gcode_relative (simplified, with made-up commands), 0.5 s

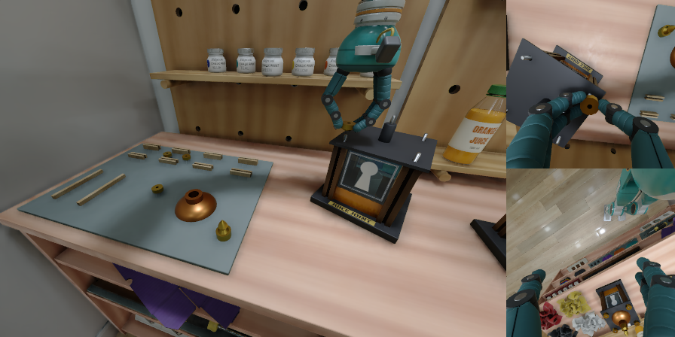R 270 -326 386, 0 0 -100, 0 100 0, 126, tips 0 -75 146, 12 74 147, -12 74 147. L 550 181 204, 0 -1 -100, -54 84 -1, 17, tips 0 18 145, 12 -14 146, -12 -17 146. Base. Head 45 32. Camera 172 63 318, 60 60 -53, 71 -71 0

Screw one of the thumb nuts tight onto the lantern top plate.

T2 G91 G1 X0.2 Y-0.1 Z-7.1 A0.4 B-0.4 C0.0 S2.1
